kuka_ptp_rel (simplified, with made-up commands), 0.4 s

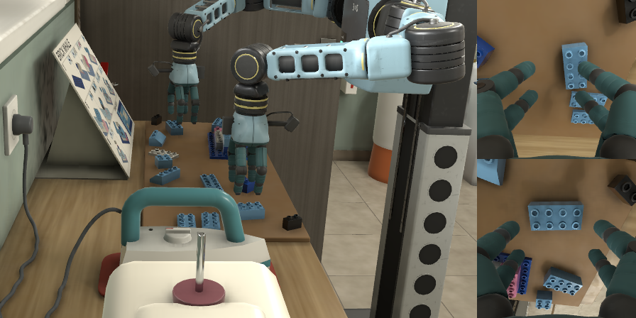R joints 94 37 -107 93 -88 76 -45, 497 -148 58, 0 0 -100, 20 -98 0, 77, tips 18 -46 131, 19 47 131, -19 46 131, -19 -46 132. L joints 98 84 -108 114 -93 80 123, 402 377 70, 0 -2 -100, -4 100 -2, 43, tips 19 30 131, 19 -30 131, -19 -30 131, -19 30 130. Torso joints 657. Base. Camera 583 1559 506, -13 -94 -31, -99 12 6

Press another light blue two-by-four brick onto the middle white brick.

R: GRIP(75.9)
L: PTP_REL {A1 -0.95, A2 0.33, A3 0.12, A4 -1.38, A5 -0.08, A6 -0.70, A7 1.17}
L: GRIP(43.5)
